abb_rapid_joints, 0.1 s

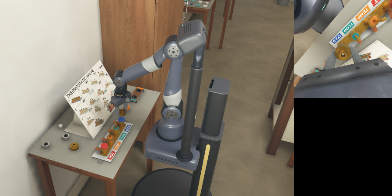R joints -10 8 115 0 57 -143, 340 50 134, 0 -1 -100, 44 90 -1, 46. Torso joints 485. Base. Camera -205 1280 1218, 25 -77 -59, -95 -32 3
MoveAbsJ [-10.3,7.6,115.2,-0.4,57.2,-143.1], vmax, fine, tool0;
g_MoveTo 46.5;
Set_torso [484.8];
Set_base [0.0,0.0,0.0];

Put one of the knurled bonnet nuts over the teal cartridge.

MoveAbsJ [-16.6,8.9,112.2,0.1,59.0,-157.5], vmax, fine, tool0;
g_MoveTo 37.2;
Set_base [-0.2,-0.2,0.0];
